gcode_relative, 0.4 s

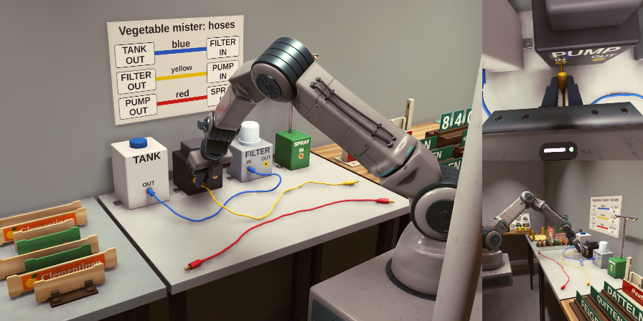R 711 120 905, 49 -4 -87, -6 -100 1, 13. Camera -408 799 1490, 75 -55 -37, -58 -81 1

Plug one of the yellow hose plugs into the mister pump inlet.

G91 G1 X12.5 Y-0.4 Z1.2 A0.0 B0.0 C0.0 S0.4
